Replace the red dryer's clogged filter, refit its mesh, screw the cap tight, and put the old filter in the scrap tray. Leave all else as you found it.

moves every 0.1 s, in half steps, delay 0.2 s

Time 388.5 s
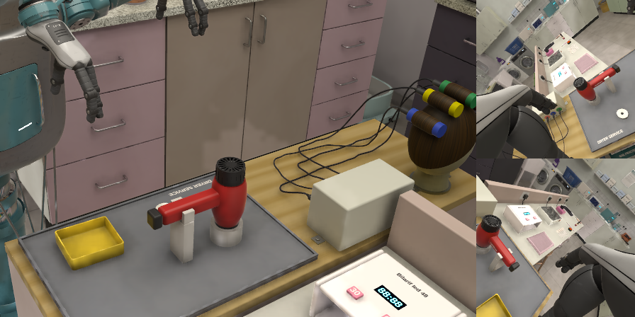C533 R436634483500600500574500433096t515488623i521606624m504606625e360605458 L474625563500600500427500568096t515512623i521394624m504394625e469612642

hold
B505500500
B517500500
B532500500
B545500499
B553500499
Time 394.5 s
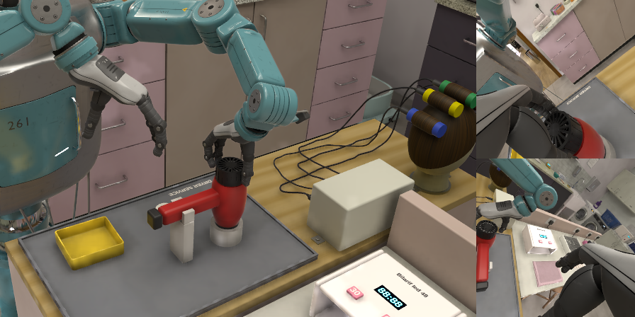C533 R462633452500600500598500478096t515488623i521606624m504606625e379613426 L505676500500600500568500426068t515495625i521411626m504413625e496617543

Lt500490500i500510500m500512500
Lt500503500i500512500m500500499
Lt500488499i500507499m500504499
Lt502471494i499514497m500507497
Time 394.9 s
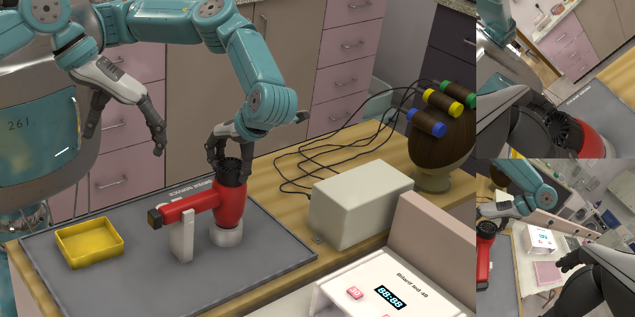C533 R462633452500600500598500478096t515488623i521606624m504606625e379613426 L505676500500600500568500426052t515489625i521421626m504422626e496617543

L501500498500498500500t503458488i499521494m500512497
L500500500500488500500t503461489
L500500500500476500500t503461488i499527493m501517496
L500500500500462500500
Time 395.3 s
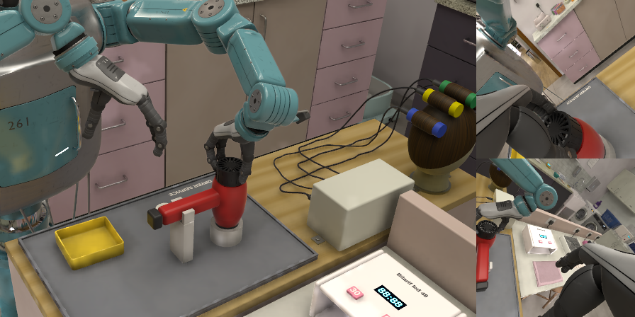C533 R462633452500600500598500478096t515488623i521606624m504606625e379613426 L505676500500600500570500429049t515485624i522421626m504421625e496618543

L498500499500448500500t507462488
L499500497498432499500
L499500497498418499500
L499500497500406500500t508461488e535514582
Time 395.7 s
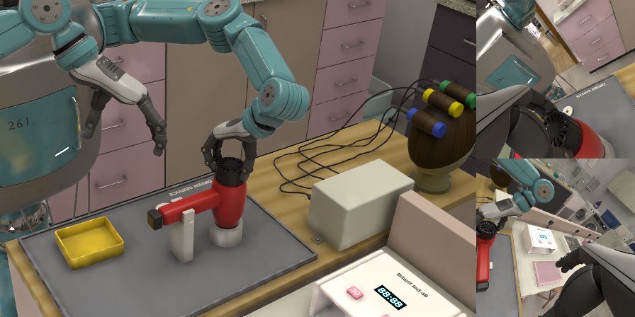C533 R462633452500600500598500478096t515488623i521606624m504606625e379613426 L505676500500600500591500458049t512485624i522421625m504421625e500618549

L500500500499400502500
L502500501499396502500
L502500501500396500500
L500500500500396500500
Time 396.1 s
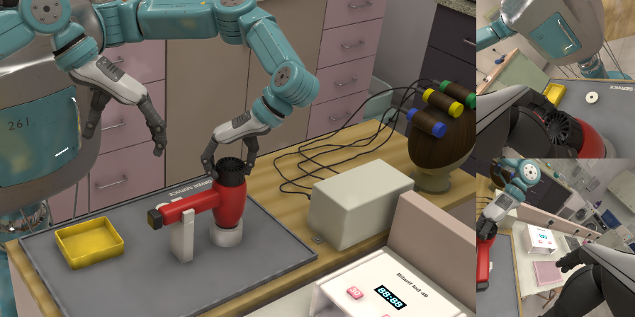C533 R462633452500600500598500478096t515488623i521606624m504606625e379613426 L505676500500600500596500529049t517486624i522421625m504423625e506620568

L499502502500398500500
L499502502500400500500
L499500502498402499500
L500500500497412501500
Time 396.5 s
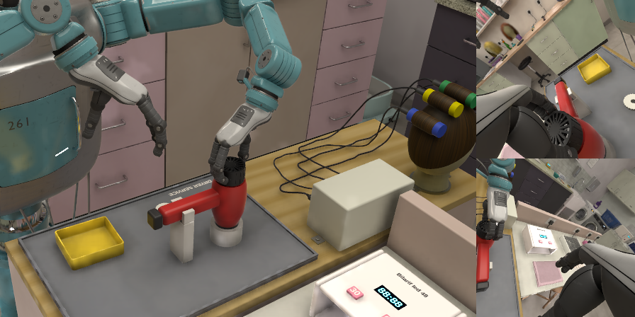C533 R462633452500600500598500478096t515488623i521606624m504606625e379613426 L505676500501600501550499587049t517486624i522421625m504423625e506616588

L500500500499424502500e477440514
L500500500499430502500
L500500500500434500500e475442487
L500500500500436500500e489476489
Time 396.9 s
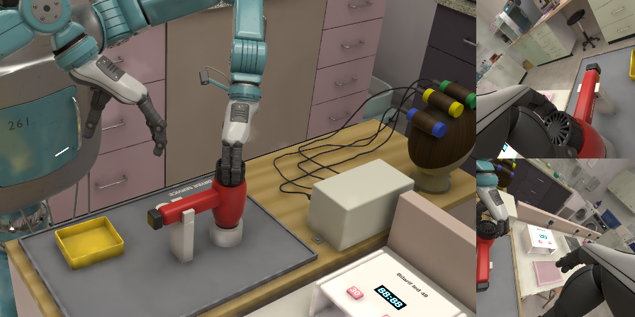C533 R462633452500600500598500478096t515488623i521606624m504606625e379613426 L505676500500600500493500600049t517486624i522422625m504423625e501604592

L500502500499436502500e504506491
L500502500499426502500e515526485
L501500498500408500500e524542464
L501500498500398500500t502460488
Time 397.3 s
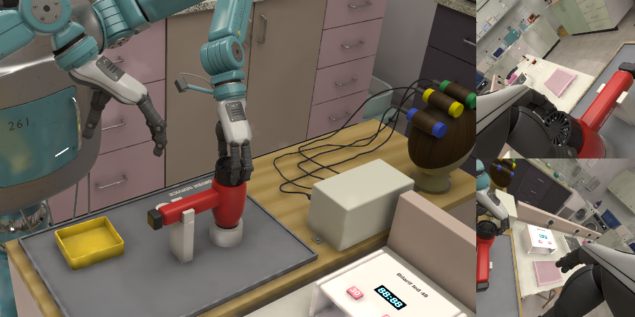C533 R462632452500600500598500478096t515488623i521606624m504606625e379613426 L505676500500600500447499585049t517486624i522421625m504423625e501603589

L501500498498396499500
L501500498500394500500
L500500500500394500500
L500500500501396498500
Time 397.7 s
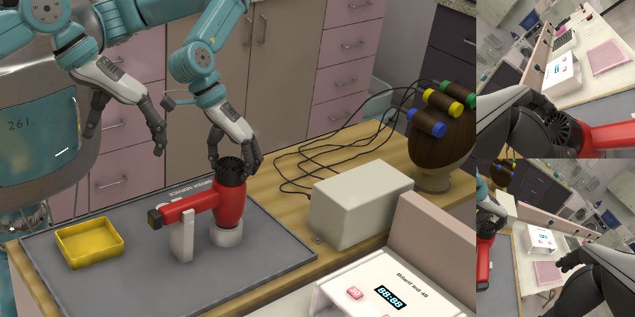C533 R461633452500600500598500478096t515488623i521606624m504606625e379613426 L505676500499600500403500525049t515486624i522422625m504423625e502604573

L500500500501396498500e475500411
L500500500500394500500e470498418
L500498500500394500500
L500498500502400501500
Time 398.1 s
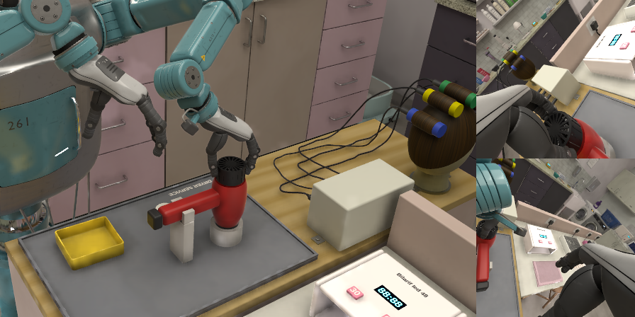C533 R461633452500600500598500478096t515488623i521606624m504606625e379613426 L505676500500600499413500451049t515486624i522422625m504423625e497604555

L500500500502410501500e478512449
L500500500500424500500e477500462
L498498499498440499500
L500498500500462500500
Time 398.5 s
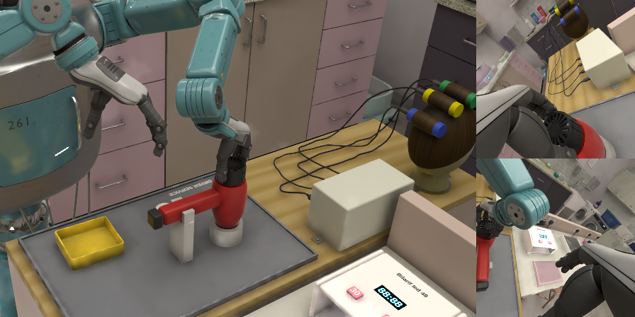C533 R462633452500600500598500478096t515488623i521606624m504606625e379613426 L505676500500600500462500407049t515486624i522422625m504423625e492606544

hold
hold
hold
Lt504462489i498525494
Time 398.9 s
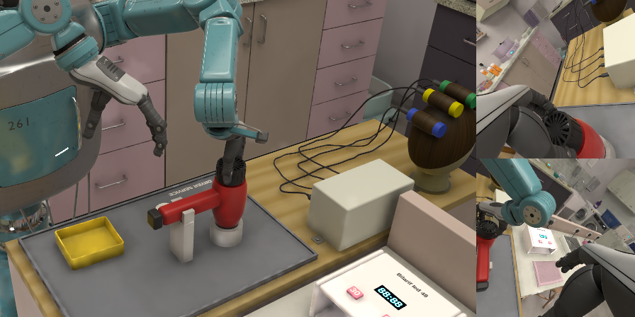C533 R462633452500600500598500478096t515488623i521606624m504606625e379613426 L505676500500600500478500402049t515486624i522422625m504423625e492608542

Lt502481497i499512498m501508498
Lt500501500i501500500m500500501
Li501499500m500499500
L498500499500504500500t500501500i500498500m500498500
L498500499500512500500t500501500i500498500m500498500
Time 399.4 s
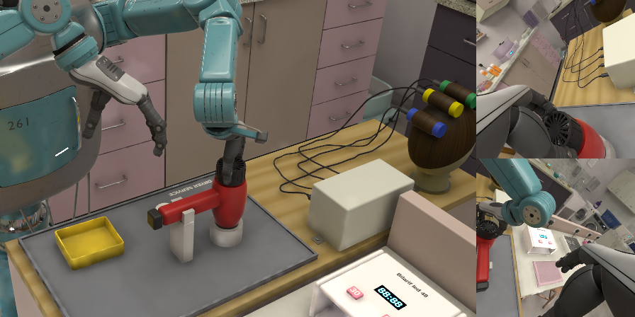C533 R462633452500600500598500478096t515488623i521606624m504606625e379613426 L505676500500600500478500402052t516488625i522421625m504422626e492608543

L500500500500526500500t500502500i500497500m500497500
L500500500500546500500t499508500i499491500m500491500
L500500500500566500500t500508500i499490500m500488499
L502500501500586500500t500506500i499494500m500492500e509472541
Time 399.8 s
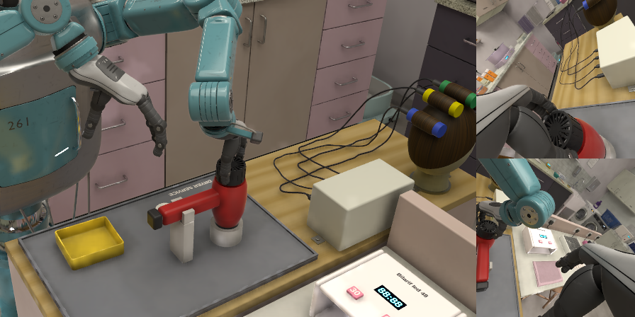C533 R462633452500600500598500478096t515488623i521606624m504606625e379613426 L505676500500600500464500407057t516490625i522418625m504419626e492606544

L502500501500600500500t500502500i500499500m500498500
L500500500500606500500e516472565
L498500499500606500500t500499500i500501500
L499500502500606500500
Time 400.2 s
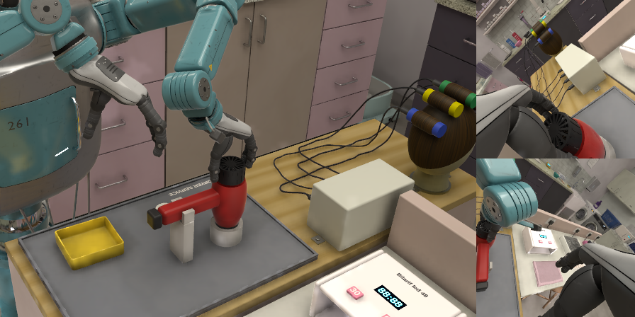C533 R462633452500600500598500478096t515488623i521606624m504606625e379613426 L506676500500600500414500448072t515497625i521410626m504410626e495600555

L499502502500606500500e527504596
L500502500500608500500e532530605
L498500499502608501500
L502502501502604501500
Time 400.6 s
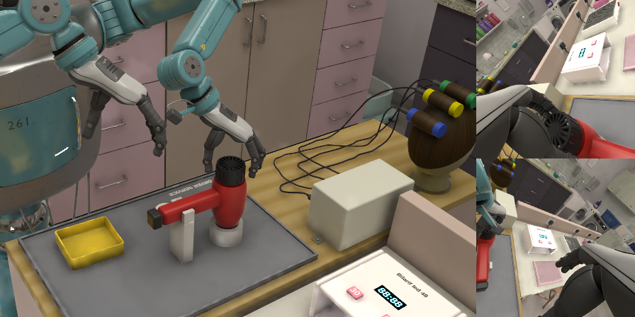C533 R462633452500600500598500478096t515488623i521606624m504606625e379613426 L505676500500600500403500525070t515496625i521410626m504411626e501602575

L502500501499600502500
L502500501499592502500
L502500501500582500500e503524538
L501500498500578500500
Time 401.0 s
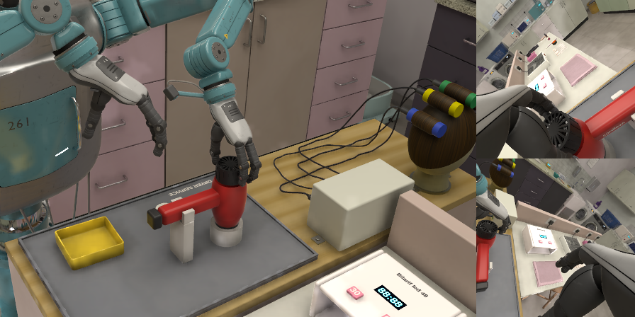C533 R462633452500600500598500478096t515488623i521606624m504606625e379613426 L505676500500600500448500585070t515496625i521410626m504411626e504610592

L501500498500578500500e515556511
L501500498500580500500e519578497
L503502503500584500500e517570481
L499500502500594500500
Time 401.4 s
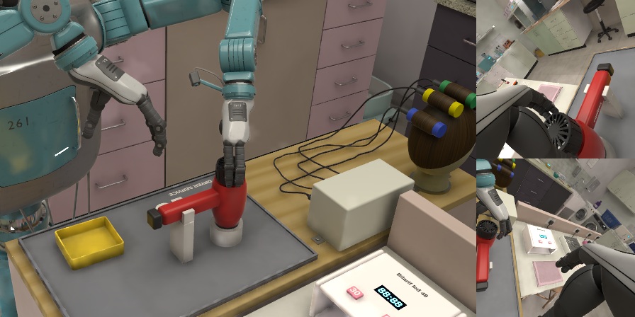C533 R461633452500600500598500478096t515488623i521606624m504606625e378613426 L505676500500600500503500600070t515496625i521410626m504411626e506621595

L498500499500602500500
L499500497500606500500
L501502498500608500500
L500500500501608498500e492504397
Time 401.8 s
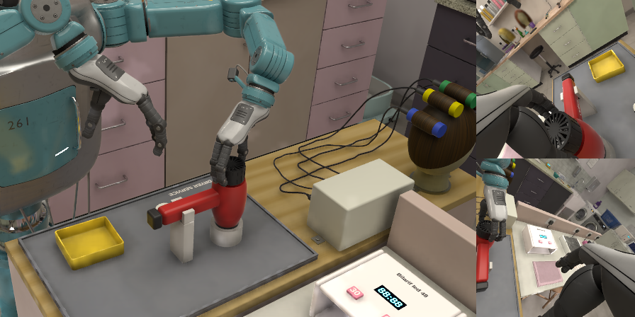C533 R462633452500600500598500478096t515488623i521606624m504606625e379613426 L505676500500600500567500574070t515496625i521410626m504411626e509629582

L498500499501608498500e482490388
L500498500501608498500
L500500500501608498500e469490400
L500502500502608496500e464474411
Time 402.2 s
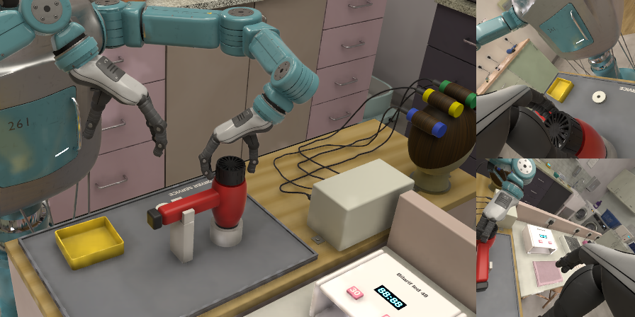C533 R462632452500600500598500478096t515488623i521606624m504606625e378613426 L505676500499600499600501504070t515496625i521410626m504411626e505629560

L503498499502606496500e458448426
L502496501502596496500e460438442
L504498502502582496500e469454465
L502500501501566498500e481472483
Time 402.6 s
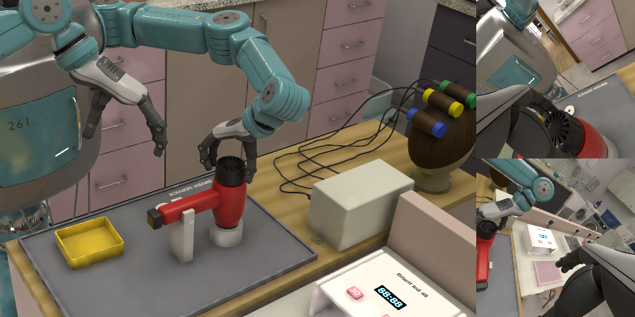C533 R462633452500600500598500478096t515488623i521606624m504606625e379613426 L505676500499600500574501432070t515496625i521410626m504411626e497621544

L502500501501546498500
L500498500501522498500
hold
hold
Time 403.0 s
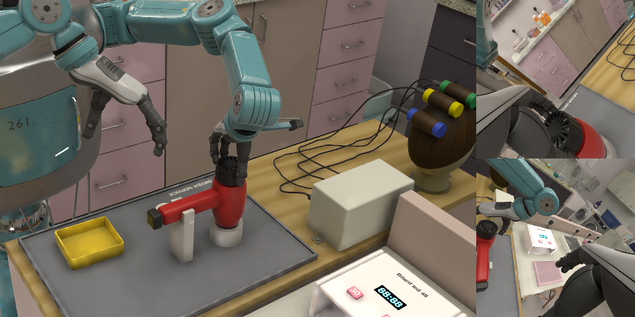C533 R462633452500600500598500478096t515488623i521606624m504606625e379613426 L505676500500600500539500408070t515496625i521410626m504411626e495617541

Li500501500m500502500
Lt500494500i500507500m500507500
Lt500489500i500512500m500512500
Lt500489500i500511500m500512500
Lt500490500i500512500m500512500
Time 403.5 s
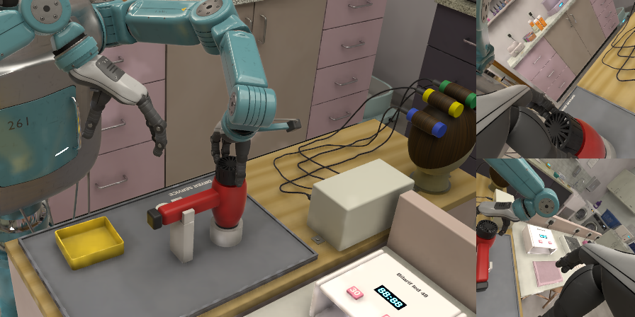C533 R462633452500600500598500478096t515488623i521606624m504606625e379613426 L505676500500600501538500408064t515493625i521414626m504415626e495617541

Lt500498500i500502500m500501500
Lt501482497i500510498m501504498
Lt502467493i499519496m501508497
Lt503461489i499525494m501512496
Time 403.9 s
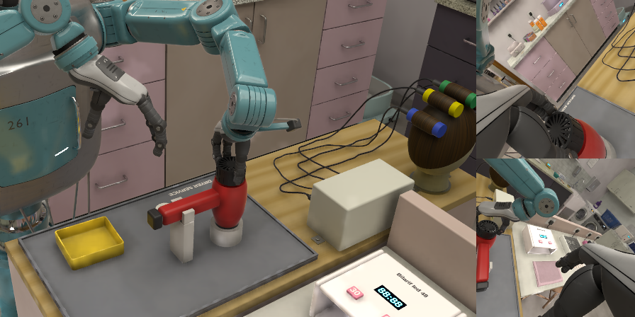C533 R462633452500600500598500478096t515488623i521606624m504606625e378613426 L505676500500600501539500408051t515487625i521421625m504422626e495617541

L500500500498484499500t503463490m500513496
L500500500498464499500t504461489i499528493m500516496
L502500501499444502500e507504509
L500500500499426502500t504461488
L500500500500410500500
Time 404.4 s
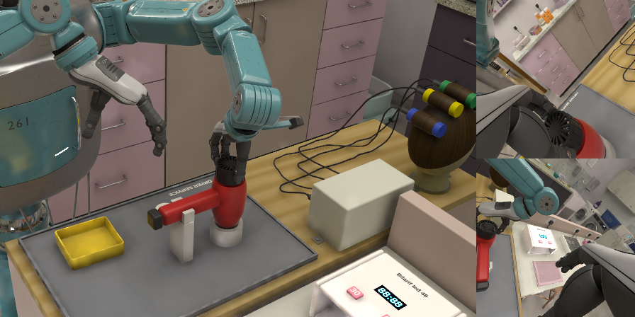C533 R462633452500600500598500478096t515488623i521606624m504606625e379613426 L505676500500600500554500416049t515486625i521421625m504422625e496618543

L500500500500400500500e529500554
L500502500500396500500
L500502500500396500500e536508594
L502500501498396499500
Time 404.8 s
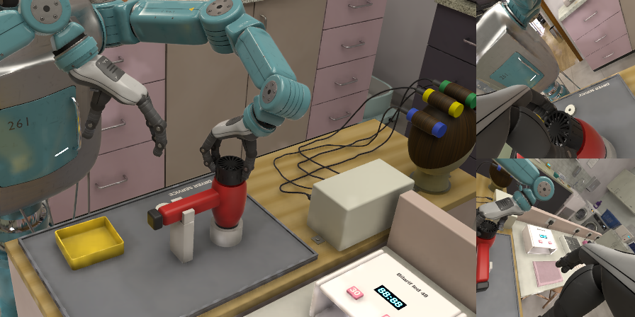C533 R462633452500600500598500478096t515488623i521606624m504606625e379613426 L505676500500600500595500469049t515486624i521421625m503422625e502618554

L502502501498394499500
L500502500499394502500
L500502500500394500500
L499502502498394499500e491468587
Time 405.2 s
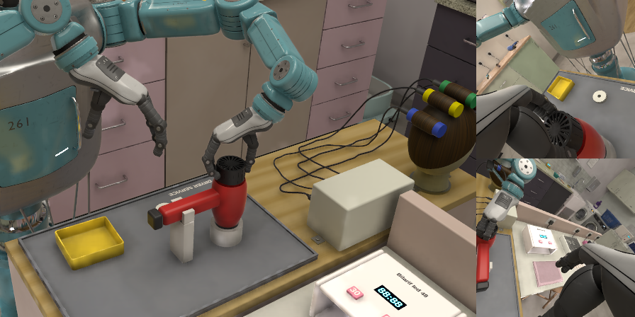C533 R462633452500600500598500478096t515488623i521606624m504606625e379613426 L505675500500600500589499545049t515486624i521422625m503423625e507619576

L499502502498396499500
L500502500497406501500
L500502500499420502500e474438520
L500502500500428500500
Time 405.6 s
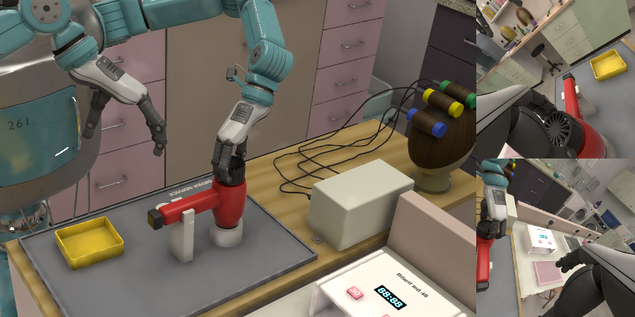C533 R461633452500600500598500478096t515488623i521606624m504606625e379613426 L505675500500600500533500594049t515486624i521422625m503423625e504610591

L500502500501434498500e463422480
L500502500500440500500
L500502500500442500500e487474486
L500502500502440501500e503502488
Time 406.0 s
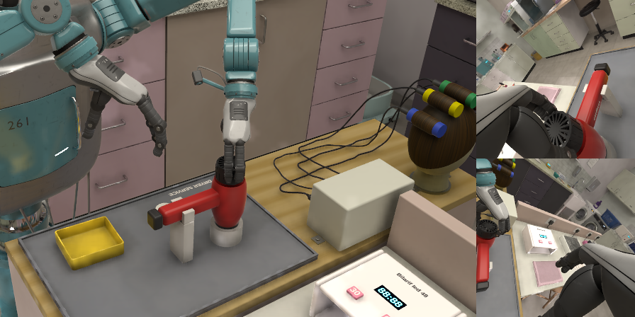C533 R461633452500600500598500478096t515488623i521606624m504606625e379613426 L505675500500600500482500598049t514486624i521422625m503423625e497596589

L501502498500426500500e517526481
L501502498501410498500e524538464
L501500498501400498500e525544441
L501500498501394498500e514530417
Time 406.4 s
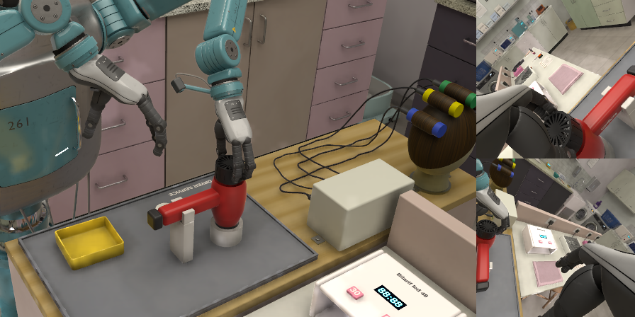C533 R462633452500600500598500478096t515488623i521606624m504606625e379613426 L505675500499600500437500578049t514486624i521422625m503423625e500599585

L503500499501392498500t506460488
L501500498501394498500
L501500498501394498500e474494402
L500500500502394501500
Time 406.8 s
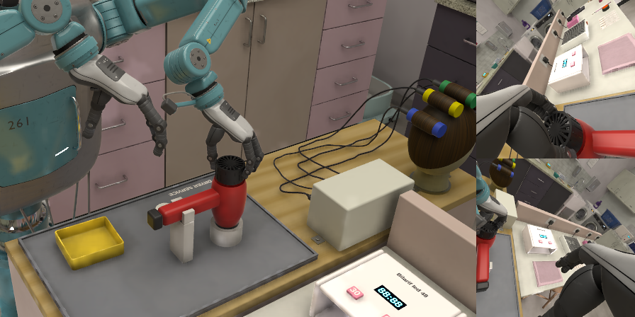C533 R462633452500600500598500478096t515488623i521606624m504606625e379613426 L505675500500600499401500512049t516486624i521422625m503423625e500603567

L498498499502394501500e470502418
L498498499503394499500
L498498499501402498500
L500500500500412500500e486522455
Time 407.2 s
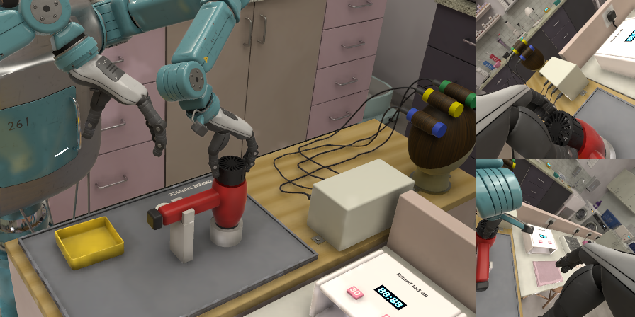C533 R462633452500600500598500478096t515488623i521606624m504606625e379613426 L505675500499600499421499438049t517486624i521422625m503423625e494603550

L500500500500428500500e481504464
L500498500500446500500t502460488m501514496
L500492500500470500500
L500492500
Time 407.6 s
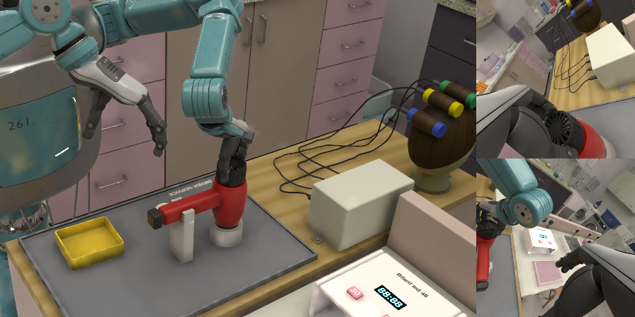C533 R462632452500600500598500478096t515488623i521606624m504606625e378613426 L505675500500600500470500404049t517486624i521422625m503423625e491606543

L501492498
hold
hold
hold
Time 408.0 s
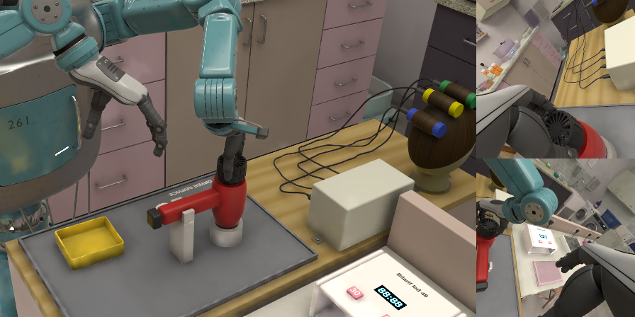C533 R462633452500600500598500478096t515488623i521606624m504606625e378613426 L505673500500600500479500402049t517486624i521422625m504423625e491606543

Rt500502501i500498501m500498500 L500480500
R502500501t500507501i500493501m500492500 L499458502500504500500
R512504514500498500500t500511501i500489501m500488500 L498438514500528500500t501460488e489450530
R525512528500494500500t500512501i500487500m500488500 L499438534500556500500e487426555
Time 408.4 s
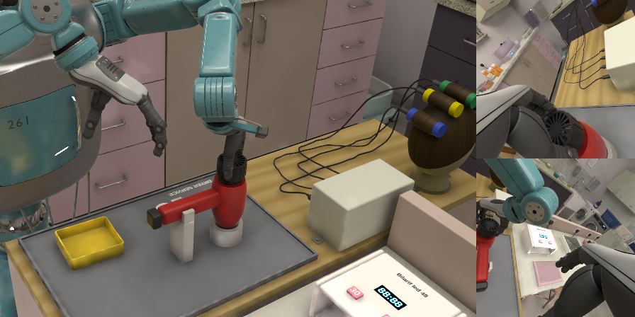C533 R462633452500600500598500478096t515489623i521605625m504605625e378613426 L505670500500600500478500402049t517486624i521422625m504423625e491604543

R544520549500490500500t500512500i500489500m500488500 L500478561501574498500e503436586
R560526564500488500500t500505500i500498500m500498500 L498532582502582501500e529474606
R572534576500486500500t500510500i500495500m500497500 L498576577502586501500e546514602
R576538582500486500500t500502500i500499500m500498500 L498598562502590501500e551546589
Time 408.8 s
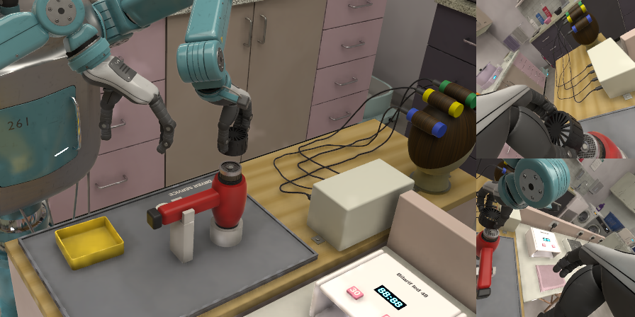C533 R468636460500600500599500484072t515503625i521589625m504591625e388614430 L505663509501600500439500421049t515486624i521422625m504423625e492593560

R575544584500484500500t500504500i500496500m500495500 L494608545502592501500e559582586
R575548584501484498500i500497500m500495500 L494612534501590503500e560610590
R576552582501484498500t500511500i500492500 L497614523499588502500
R574554581501484498500t500501500i500499500e562516565 L497614516498588499500e528630599
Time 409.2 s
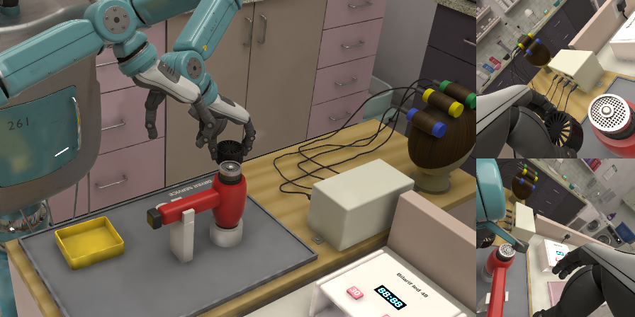C533 R484644477499600500600501495065t515508625i521587625m504588625e404617441 L504684522500600501403500476049t515486624i521422625m504423625e504609579

R568566575500484500500i500501500e552502567 L498600510498578499500e513632599
R564574568501486498500i500502500e544508564 L502584510500562500500e497598579
R546574550501488498500 L503560503500538500500e494554541
R527572529501488498500 L503542499498516499500
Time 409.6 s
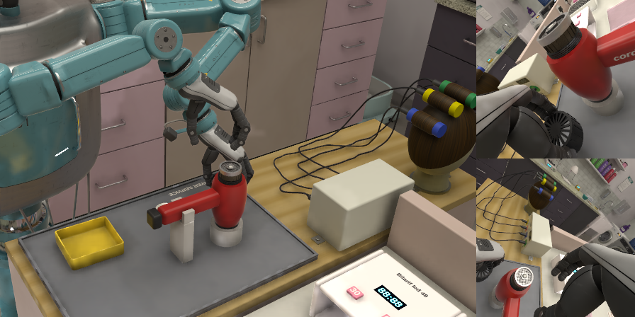C533 R500657494499600500600501507059t515511625i521585626m504585625e416619456 L504706525499600500406499535049t515486624i521422625m504423625e507632598

R514556513 L503524497
R505540504
R500526500
R499518497
